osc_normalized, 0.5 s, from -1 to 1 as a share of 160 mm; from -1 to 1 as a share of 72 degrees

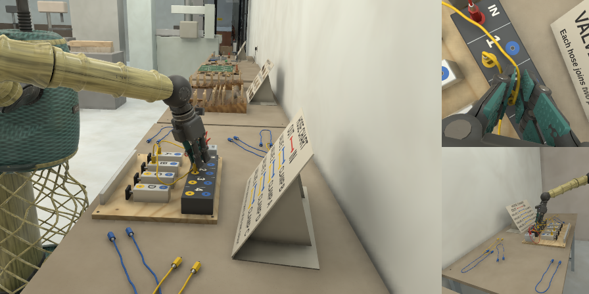R 700 -355 107, 27 25 -93, 68 -73 0, 12. Base. Camera 747 -1374 501, 2 94 -33, 100 -1 3

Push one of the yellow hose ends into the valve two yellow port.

[0.013, 0.016, -0.064, -0.032, 0.035, 0.000, 0.87, 0.000, 0.000, 0.000]
